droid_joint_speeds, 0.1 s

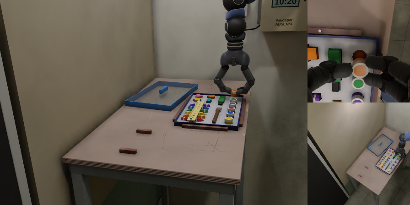R joints 87 80 -119 104 -59 -8 -66, 533 -644 39, -1 1 -100, -100 3 1, 17, tips 0 -21 158, 15 19 160, -15 19 160. Torso joints 893. Base. Camera 464 622 437, 29 -90 -32, -96 -29 -5

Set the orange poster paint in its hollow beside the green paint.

[-0.04, -0.02, -0.01, -0.03, 0.05, 0.00, -0.01, 0.98, 0.000, 0.000, 0.000, 0.000, 0.000, 0.000, 0.000, 0.000, 0.000, 0.000, 0.000, 0.000, 0.00]
